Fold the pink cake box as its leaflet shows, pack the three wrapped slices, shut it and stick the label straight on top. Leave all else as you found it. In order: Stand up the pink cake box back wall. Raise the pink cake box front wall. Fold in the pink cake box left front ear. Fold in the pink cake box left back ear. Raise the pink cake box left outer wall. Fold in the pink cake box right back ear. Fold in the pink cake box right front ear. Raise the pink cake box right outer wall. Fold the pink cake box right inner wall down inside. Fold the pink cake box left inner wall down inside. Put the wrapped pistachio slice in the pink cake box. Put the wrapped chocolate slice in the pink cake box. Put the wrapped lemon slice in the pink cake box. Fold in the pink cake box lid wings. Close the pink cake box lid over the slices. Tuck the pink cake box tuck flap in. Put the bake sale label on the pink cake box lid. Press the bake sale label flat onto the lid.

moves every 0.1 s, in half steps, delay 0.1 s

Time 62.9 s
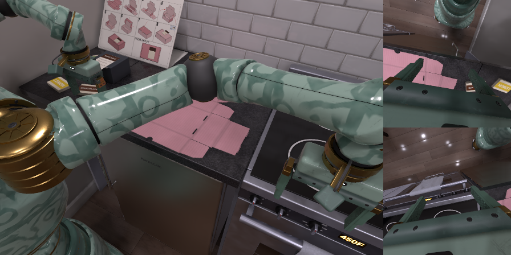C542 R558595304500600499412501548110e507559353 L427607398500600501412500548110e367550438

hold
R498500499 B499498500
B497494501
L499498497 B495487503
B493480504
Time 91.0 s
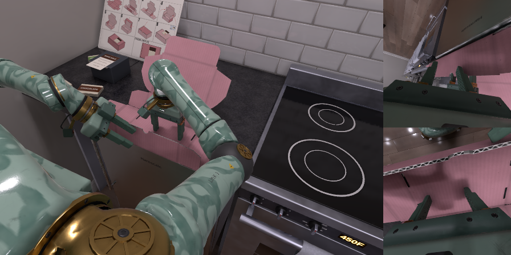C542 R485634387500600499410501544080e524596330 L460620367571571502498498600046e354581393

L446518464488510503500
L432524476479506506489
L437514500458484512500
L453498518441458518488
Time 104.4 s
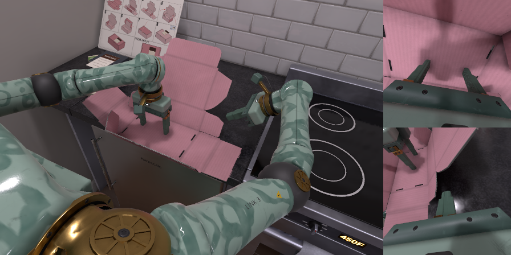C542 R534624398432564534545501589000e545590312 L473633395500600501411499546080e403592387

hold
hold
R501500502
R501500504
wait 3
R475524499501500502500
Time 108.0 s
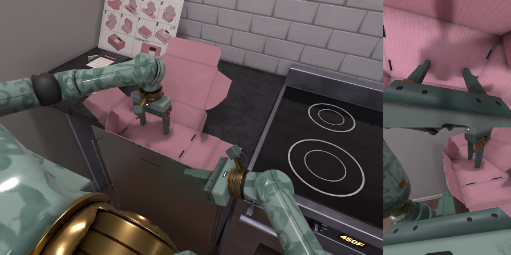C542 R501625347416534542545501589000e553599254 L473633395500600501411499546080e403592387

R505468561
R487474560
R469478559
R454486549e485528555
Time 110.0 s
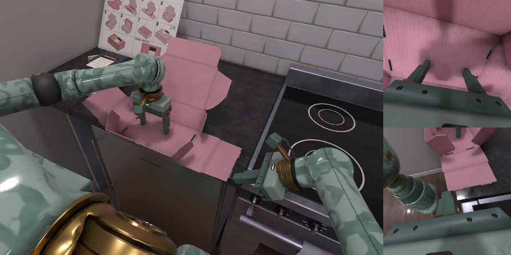C542 R534627340433567533545501589000e559582251 L473633395500600501411499546080e403592387

hold
hold
R492540507505510509500
R481572512509520516500
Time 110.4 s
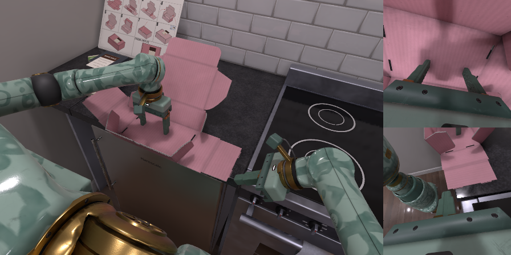C542 R533630340433565535547501588000e558583251 L473633395500600501411499546080e403592387

R469556515508516514500
R466516518505506509500
R473478516508502514500
R482456509515500523500e496508493
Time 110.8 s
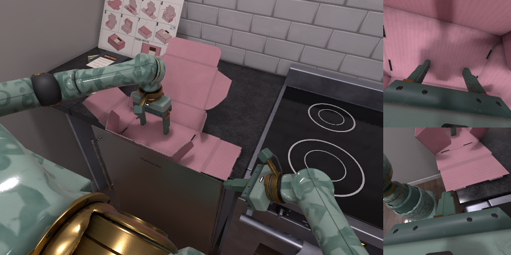C542 R527635343429556544553501585000e557587250 L473633395500600501411499546080e403592387

R484444511519500528500
R478440519517500528500
R462446532513500523500
R447456547511500517500
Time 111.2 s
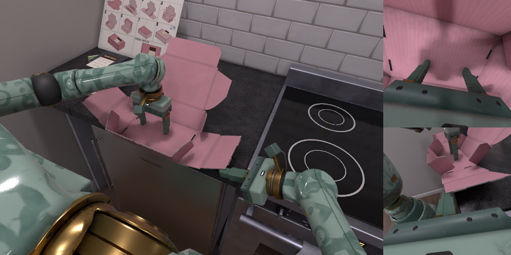C542 R520623349420535550553501585000e556590250 L473633395500600501411499546080e403592387

R440476559507500510500
R441492568
R443502569
R450506563
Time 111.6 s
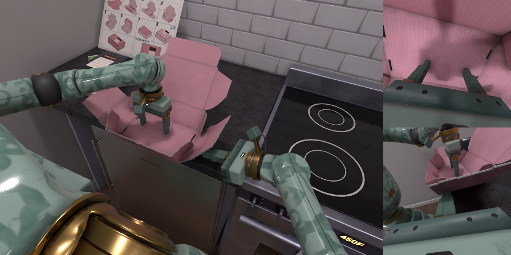C542 R509621361419531550553501585000e554600261 L473633395500600501411499546080e403592387

R455506551
R467508537
R519516507
R573524478 L498512499
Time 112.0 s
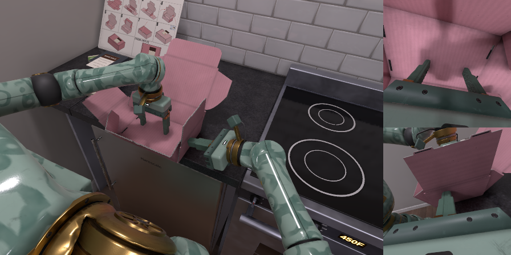C542 R504623368419531550553501585000e552604268 L473633395500600501411499546080e403592387

R604524463496500495500 L498474499
R604516463498498486510 L496428499
R570502475521486473507 L494392502500498500500e502424522
R533494490549470462500 L492390500500502500504e497424518
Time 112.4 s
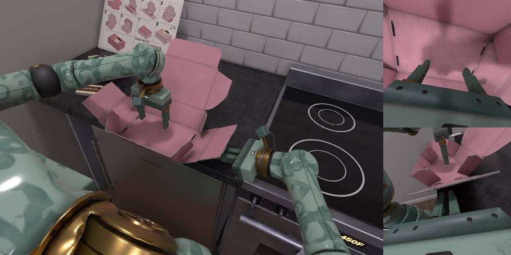C542 R524626361421537549550492587004e555600263 L473620395500600501411499546080e403583390

R513492500565462458504 L483418505501526496500e486454515
R511492501567460459506 L471450515502550493506e470488513
R510492499567460459500 L460476520505568488500e452514514
R511490501567460459503 L456488521506580486506e445528512
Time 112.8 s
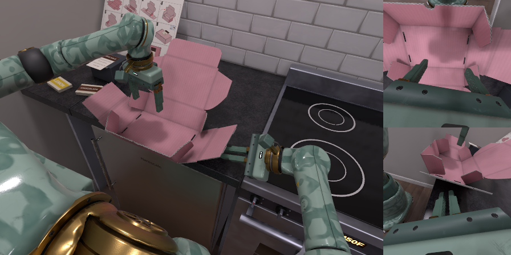C542 R527624361418539543509435576013e553604267 L466608398507600503435503576096e397578393

R511492501567462459500 L454494522506584486500e440530509
R511492501567462459503 L454494522507584488506
R511492501567460459500 L454494522507584488500e447526503
R511494501563462460500 L454494520507586488505e448524501
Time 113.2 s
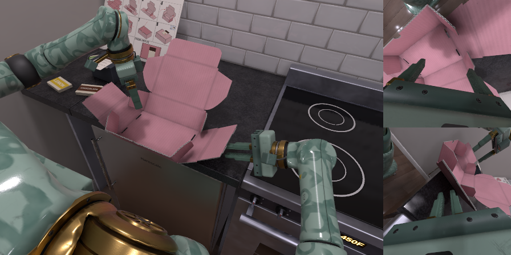C542 R529622361418542540474412539016e550607271 L458606402517599500484503599102e385585395

R506496500541476475500 L454494520506586486500e448516501
L455496517507582488500e457520496
L466512512505560490500e469524494
R500500500 L481528506503534495500e479522494
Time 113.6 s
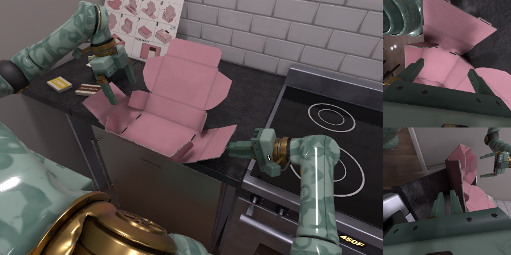C542 R529622361419543539461410520016e550609273 L449606405524597493539498592107e375589394

L492524502502514499500e488514495
L498508501500504500500e498504499
hold
hold
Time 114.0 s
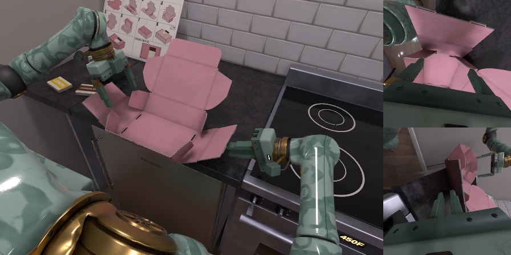C542 R530622362419543539461410520016e550609273 L448610406524597491545497589107e374591394

hold
L499500498
R498498499 L499500496
R497498497
hold
R499500498 L498500499
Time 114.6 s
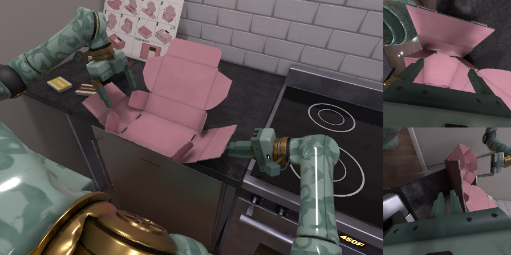C542 R529622361419543539462410520016e550609273 L448610406524597491544497590107e374591394

hold
hold
L499508504487500506500
L500516506476502511500
L501514496482510509500
